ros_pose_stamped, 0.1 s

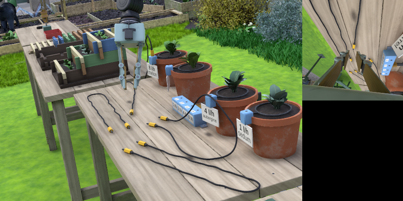R 965 -139 117, 26 45 -85, -93 36 -9, 30. Base. Camera 1407 1618 686, -27 -90 -34, -94 32 -12
pose: {position: {x: 0.9653, y: -0.1387, z: 0.1170}, orientation: {x: -0.554, y: 0.788, z: 0.116, w: 0.245}}
gripper: {position: 0.0295}
base: {forward: 0.0000, left: 0.0000, turn_left: 0.000}

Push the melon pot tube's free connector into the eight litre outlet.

pose: {position: {x: 0.9710, y: -0.1318, z: 0.0860}, orientation: {x: -0.535, y: 0.789, z: 0.165, w: 0.253}}
base: {forward: 0.0000, left: -0.0002, turn_left: 0.000}
